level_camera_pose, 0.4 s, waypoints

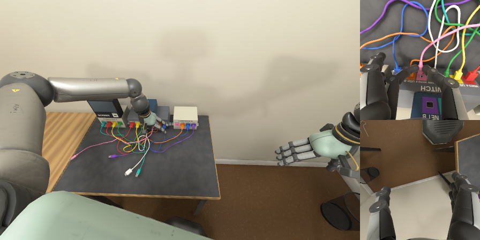R 413 427 194, 0 100 0, -97 0 26, 126, tips 0 -75 145, 23 74 147, 0 74 147, -23 74 147. L -163 626 494, 7 98 16, -99 6 8, 5, tips 0 13 144, 23 -78 145, 0 -9 146, -23 -86 142. Base. Camera 702, 0 75 67, 100 0 0
R603607298500600500403500526126t500500500i500500500m500500500r500500500 L459656374507598516401506508005t500500500i500500500m500500500r500500500 B500500500

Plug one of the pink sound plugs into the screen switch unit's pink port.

L459661376507598517401506509000t500493497i500501500m500512495r500498498
